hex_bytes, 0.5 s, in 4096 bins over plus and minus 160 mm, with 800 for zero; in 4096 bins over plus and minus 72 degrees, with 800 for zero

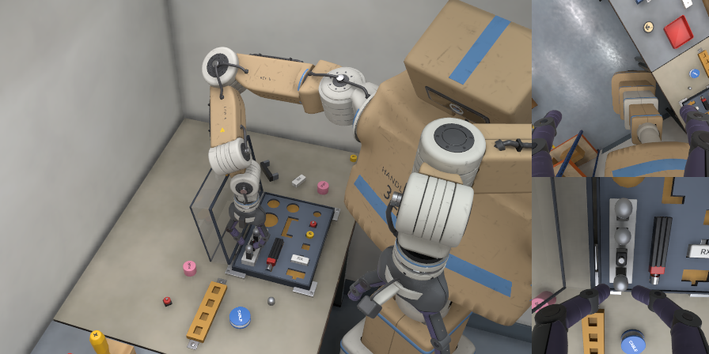R -57 1181 931, 0 100 0, 95 0 -31, 23, tips 0 -19 146, 0 20 146. L 166 694 401, -2 100 -1, -66 0 75, 126, tips 0 75 146, 0 -74 147. Base. Camera 1275, -1 71 70, 100 1 0

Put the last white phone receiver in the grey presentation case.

807AF576E800800800CFA8008008008008008008017FB801800800800000800800800800800800800800800
